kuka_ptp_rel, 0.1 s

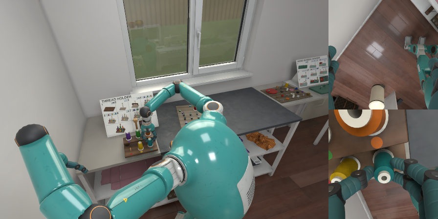R joints 110 49 -87 111 95 -77 -137, 421 -53 84, -1 1 -100, -75 -66 1, 21, tips 0 -20 145, 12 18 146, -12 18 147. L joints 68 128 -30 101 -55 105 -79, 315 484 359, 0 0 -100, 0 -100 0, 126, tips 0 75 145, 12 -74 147, -12 -74 147. Torso joints 432. Base. Camera -195 528 892, 52 -65 -56, -80 -60 -6

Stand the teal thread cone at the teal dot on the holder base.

R: PTP_REL {A1 -0.24, A2 -0.12, A3 -0.12, A4 -0.04, A5 -0.30, A6 0.16, A7 0.06}
R: GRIP(5.8)
